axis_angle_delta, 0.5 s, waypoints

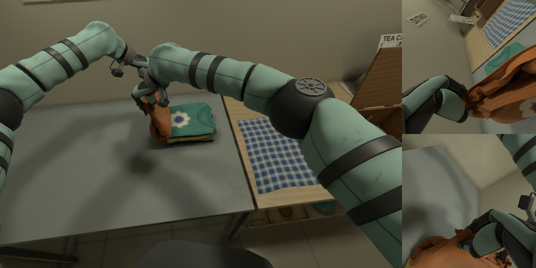R 511 237 208, 17 0 -98, 8 100 1, 3, tips 14 31 104, 18 48 105, 7 46 105. L 645 279 208, 14 11 -98, -60 80 1, 0, tips 12 -36 103, 18 -48 105, 5 -49 105. Base. Head 8 46. Camera 122 14 595, 62 9 -78, 14 -99 -1

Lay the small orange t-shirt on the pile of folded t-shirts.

right position: 0.9 -2.9 -1.5; rotation: -0.71 0.10 -0.69 1.6; gripper: 0.0; thumb: 0.4 3.5 -2.1; index: -0.2 -2.4 -1.3; middle: -0.3 -1.1 -0.6
left position: 0.9 -2.9 -1.5; rotation: -0.62 -0.74 -0.25 0.7; gripper: 0.0; thumb: 0.5 -3.1 -1.9; index: -0.2 2.2 -1.1; middle: -0.1 1.3 -0.7
base: 0.1 0.0 0.0
head: -0.1 0.0
